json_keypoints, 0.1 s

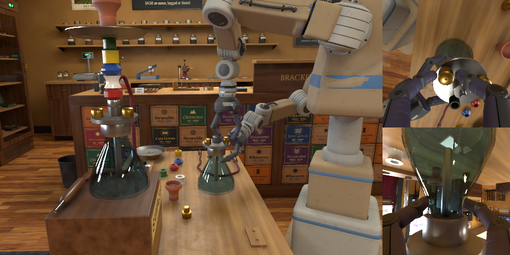R 402 140 120, 30 83 -46, -94 34 0, 49, tips 0 -33 146, 0 32 146. L 365 146 202, 1 0 -100, 67 74 0, 27, tips 0 22 146, 0 -22 146. Base. Camera -4 1048 462, 48 -85 -22, -87 -49 -1
{"right": {"points": [365.9, 39.9, 175.6, 434.7, 128.3, 120.4, 370.3, 151.8, 120.4], "thumb": [0.0, -33.0, 145.5], "index": [0.0, 32.1, 146.3]}, "left": {"points": [364.2, 146.3, 322.1, 380.5, 163.7, 202.1, 349.1, 128.7, 202.0], "thumb": [0.0, 21.9, 145.5], "index": [0.0, -21.8, 146.3]}, "base": [0.0, 0.0, 0.000]}

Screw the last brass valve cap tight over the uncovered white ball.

{"right": {"points": [365.9, 39.5, 173.1, 427.6, 130.0, 117.3, 377.2, 148.5, 117.3], "thumb": [0.0, -8.7, 138.1], "index": [0.0, -2.3, 133.7]}, "left": {"points": [364.3, 145.8, 321.9, 381.0, 163.6, 202.0, 348.7, 127.7, 201.8], "index": [0.0, -22.3, 146.2]}, "base": [-0.1, 0.1, 0.000]}
